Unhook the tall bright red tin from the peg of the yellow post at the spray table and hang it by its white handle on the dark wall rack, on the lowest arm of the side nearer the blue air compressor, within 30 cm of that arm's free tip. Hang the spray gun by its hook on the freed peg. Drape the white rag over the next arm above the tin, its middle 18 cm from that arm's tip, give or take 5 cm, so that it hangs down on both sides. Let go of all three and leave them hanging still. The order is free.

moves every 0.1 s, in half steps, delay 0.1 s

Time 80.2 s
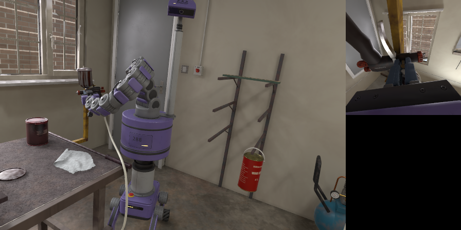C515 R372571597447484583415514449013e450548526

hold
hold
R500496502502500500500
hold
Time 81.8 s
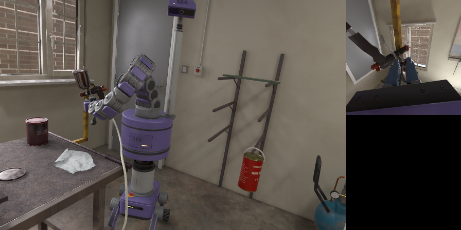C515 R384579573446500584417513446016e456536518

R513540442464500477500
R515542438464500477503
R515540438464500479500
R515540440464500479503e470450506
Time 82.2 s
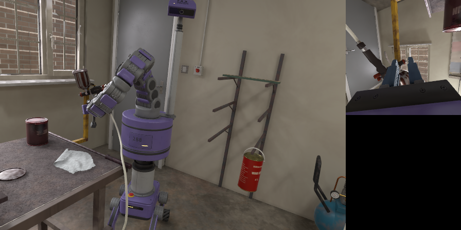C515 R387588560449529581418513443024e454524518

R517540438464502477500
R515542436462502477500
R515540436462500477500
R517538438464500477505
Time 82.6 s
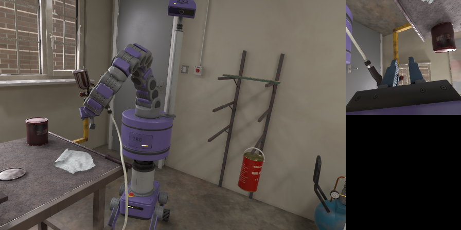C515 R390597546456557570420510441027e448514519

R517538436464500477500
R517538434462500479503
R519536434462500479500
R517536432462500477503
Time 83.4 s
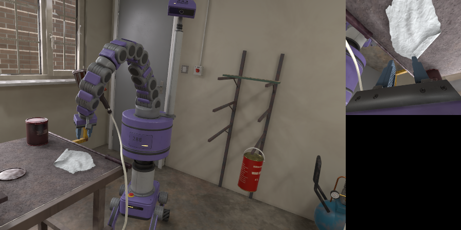C515 R398614518481593530422505437041e432506525

R519532432462502479500
R517528436466500479503
R513520450472500484500
R509514464478500490500
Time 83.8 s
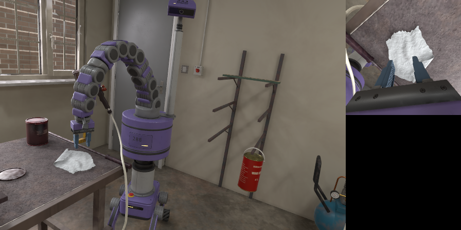C515 R402621504496600508422502437044e421508528

R506506482488500494500
hold
hold
hold
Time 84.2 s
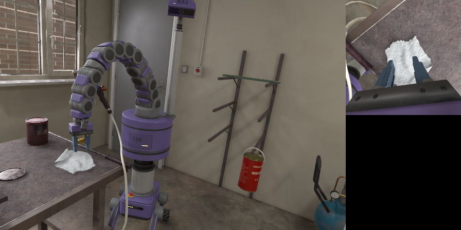C515 R403623500500600501422500437044e417510530

hold
R502512500
R502530500
R502548498
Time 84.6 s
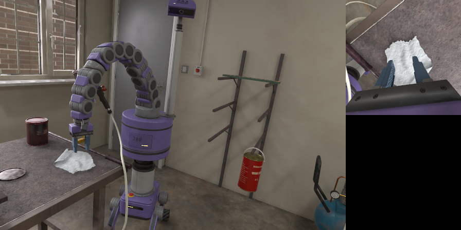C515 R403625500500600500422500437044e417511530

R502556496
R504560496
R504558498
R502544498
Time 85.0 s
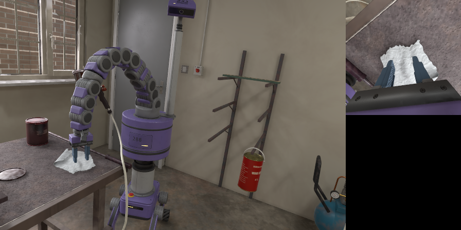C515 R403638499500600501422501437044e415521525

R502534502
R502528504
R502522502
R500510500
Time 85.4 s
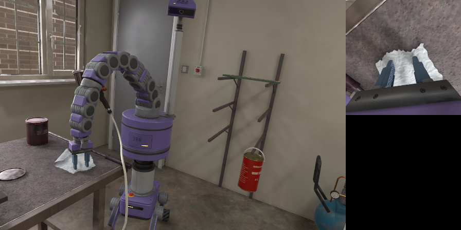C515 R403646499500600501422500437044e414528522

hold
R500504500498500500490
R500504500498500500490
R500502500500500500490
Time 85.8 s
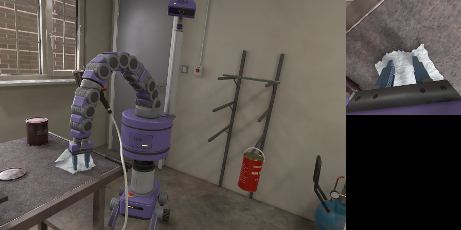C515 R403646499500600500422500437040e414529521

R502502500500500500490
R502504500500500500490
R502502502500500500490
R502502502500500500490
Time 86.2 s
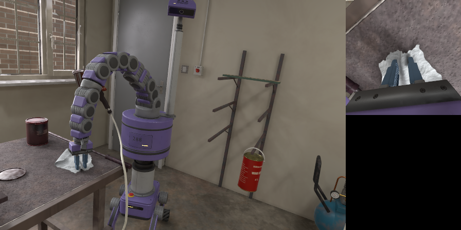C515 R403646499500600500422500437022e414529521

R500504502500500500490
R500502500500500500492
R500502500500500500494
hold
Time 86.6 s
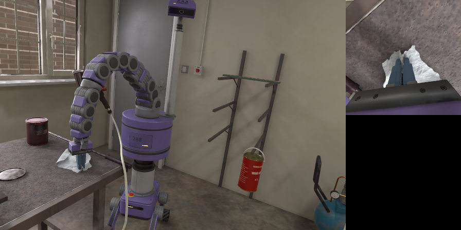C515 R403646499500600500422500437006e414529521

hold
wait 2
R502504502500500500490
hold
hold
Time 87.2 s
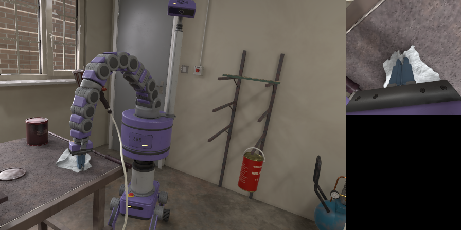C515 R403646499500600500422500437004e414529521

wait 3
R500482504
R498460506
R496440508
R494428510
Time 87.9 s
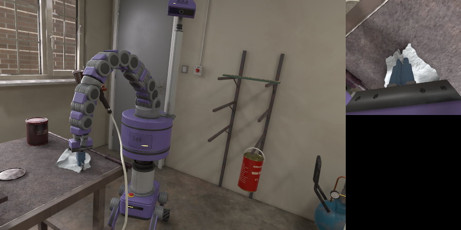C515 R402641500500600500422500437004e414526523

R492414512500502500500
R492404514
R492396518
R490390518
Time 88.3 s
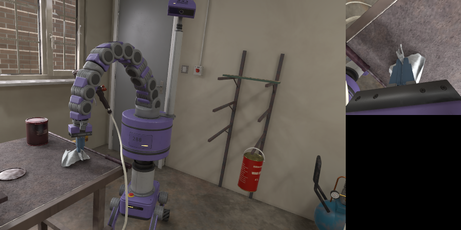C515 R401623502500600499422499438004e415512530

R494396516502496502500
R500406514502490504500e522434530
R510420510504484508500e530444520
R516432508504480510500e540454515
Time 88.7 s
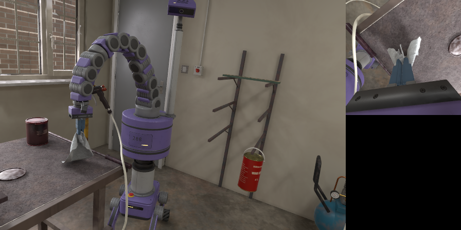C515 R400602505497600500425498434004e419496540

R520444504502478512500
R522448504502476514500
R526452504504474514500
R530456504504472514500
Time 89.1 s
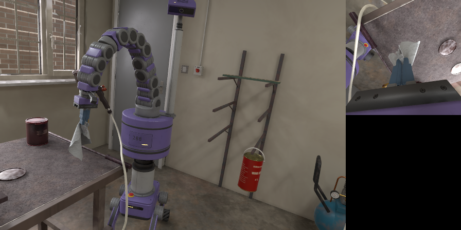C515 R403590506488599500437492423004e429487543

R532462505504470516500
R532462503504470516500
R532462499504468516500
R532464499504468518500
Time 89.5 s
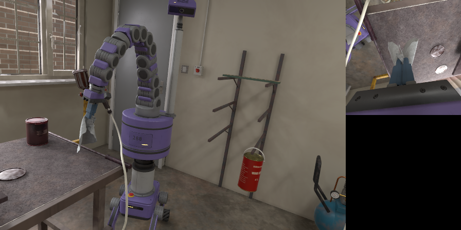C515 R410582507476597499457489411004e442481546

R536466499504468518500
R536468499504468518500
R536470501504466516500
R536470501504466516500
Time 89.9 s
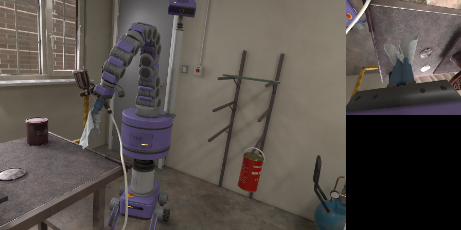C515 R417576506464593494481487403004e457478549

R534466499504466518500
R534466497504468518500
R536468497504468518500
R536470499506466518500
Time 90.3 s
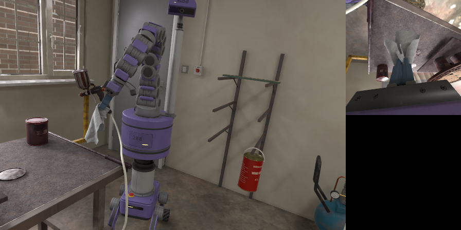C515 R425569505454588487507489401004e470475555

R536470499506466518500
R534468497504466516500e537492533
R534466497502468516500e533492535
R534468499504470516500e533496535
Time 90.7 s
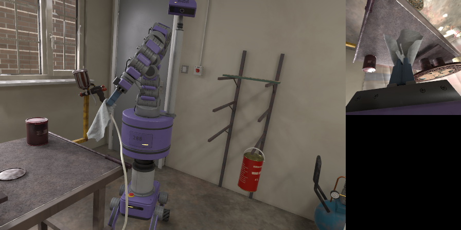C515 R433563504447582477532494405004e480474561

R528476498504474514500e528500526
R518482500502480510500
R508490502
hold
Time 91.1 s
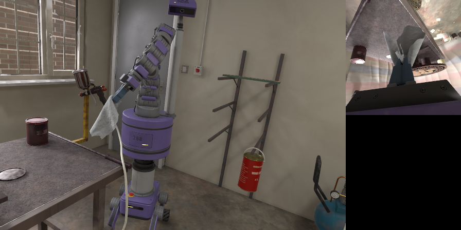C515 R439559504444577469548500412004e486474568

hold
R496496502500498500500
hold
hold
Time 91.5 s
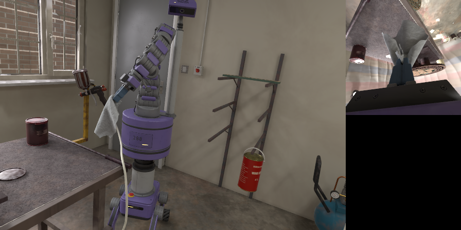C515 R439558504445577469548500412004e487474568

hold
hold
hold
R496498502
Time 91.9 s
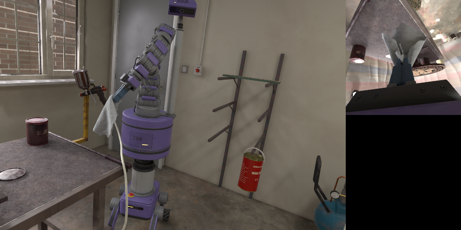C515 R439558504445577469548500412004e486474569

hold
hold
hold
hold
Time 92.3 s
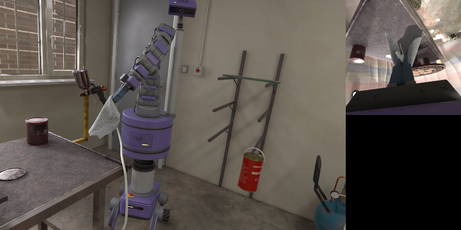C515 R438558504445577469548500412004e486474568

hold
B501502505
B502505515
B504508526
